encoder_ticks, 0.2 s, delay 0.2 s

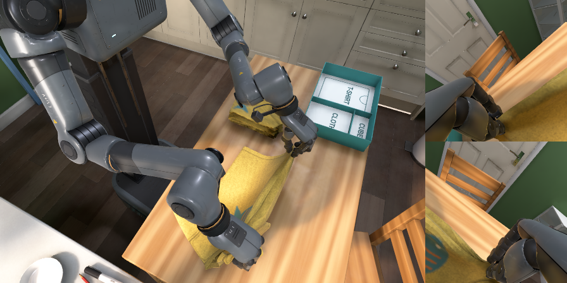R joints 19 17 -6 93 14 -72 8, 638 -274 922, 0 0 -100, 100 7 0, 1, tips 16 33 125, 24 50 125, 6 51 126, -13 48 121. L joints 32 16 -43 89 5 -77 55, 625 39 922, 0 -1 -100, -100 -5 0, 0, tips 16 -36 124, 24 -52 125, 6 -51 125, -13 -47 121. Torso joints 735. Base. Camera 683 -441 1541, -35 49 -80, 83 56 -1
2261,2242,1984,3109,2210,1225,2144,1,16,33,125,24,50,125,6,51,126,-13,48,121,2414,2235,1560,3065,2100,1170,2670,0,16,-36,124,24,-52,125,6,-51,125,-13,-47,121,735,0,0,2048

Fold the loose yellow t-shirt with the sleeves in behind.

2259,2244,1990,3142,2199,1208,2156,0,21,66,110,22,32,116,6,39,120,-13,47,121,2424,2239,1565,3086,2098,1158,2658,0,20,-69,110,22,-33,116,6,-43,120,-13,-47,121,735,0,0,2048
